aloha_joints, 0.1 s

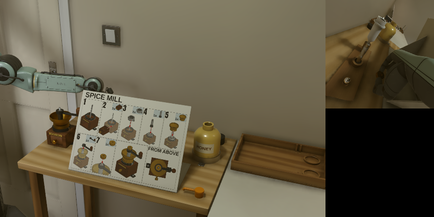R joints -74 41 45 -18 -52 30, 319 724 26, 2 2 -100, 63 78 3, 10, tips 23 35 129, 24 75 131, 8 54 76, -13 51 68. Torso joints 727. Base. Camera 1734 482 848, -87 24 -43, 26 97 2
[-1.296, 0.722, 0.784, -0.321, -0.899, 0.527, 0.09, 0.023, 0.035, 0.129, 0.024, 0.075, 0.131, 0.008, 0.054, 0.076, -0.013, 0.051, 0.068, 0.727, 0.000, 0.000, 0.000]

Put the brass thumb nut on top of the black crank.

[-1.302, 0.675, 0.976, -0.253, -1.038, 0.397, 0.00, 0.023, 0.043, 0.126, 0.026, 0.065, 0.127, 0.008, 0.054, 0.076, -0.013, 0.052, 0.068, 0.727, 0.000, 0.000, 0.000]
